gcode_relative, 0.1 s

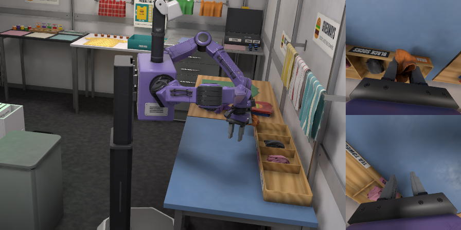R 415 -233 947, 0 -1 -100, -77 64 0, 38. L 582 77 905, 28 -8 -96, 26 96 0, 33. Base. Camera -108 -1856 1709, 13 92 -37, 99 -11 6

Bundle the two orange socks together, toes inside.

T2 G91 G1 X13.9 Y1.7 Z0.0 A0.0 B-0.1 C0.2 S32.5
